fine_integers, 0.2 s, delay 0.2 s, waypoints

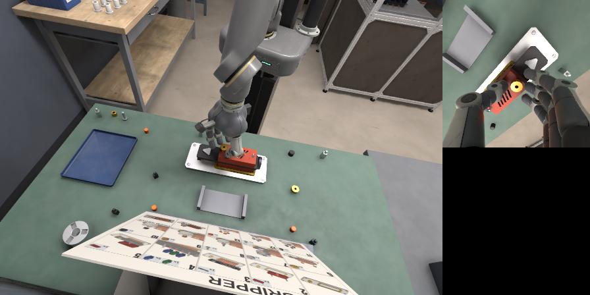R 430 91 98, 0 0 -100, -53 -85 0, 32, tips 0 -28 176, 30 23 178, 0 27 179, -30 23 177. Base. Camera 817 231 641, -56 -22 -80, -47 88 9
42964,9115,9815,30187,-8688,-40,3241,0,-2826,17611,3034,2344,17756,0,2745,17859,-3034,2341,17742,0,0,0

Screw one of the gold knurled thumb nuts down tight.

42887,9165,9869,31044,4610,-16,3369,0,-2920,17603,3034,2740,17777,0,2719,17860,-3034,2738,17764,2,-1,-2
